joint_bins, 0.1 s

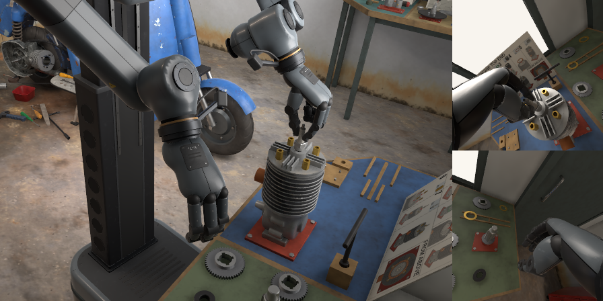R joints 82 83 -122 115 26 -42 109, 556 -339 262, -1 0 -100, 94 -34 -1, 28, tips 17 24 124, 26 69 125, 6 69 125, -15 69 121. L joints 33 19 -58 104 2 -97 81, 525 -7 280, 0 0 -100, -96 -26 0, 0, tips 15 -34 123, 24 -56 124, 6 -44 70, -13 -40 62. Torso joints 856. Base. Camera 910 -750 755, -51 66 -55, 75 66 9

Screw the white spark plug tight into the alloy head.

128 128 128 127 128 129 128 74 128 128 128 128 128 128 128 128 128 128 128 128 129 143 131 135 152 158 88 0 128 128 128 128 130 127 128 128 127 128 128 127 128 128 128 128
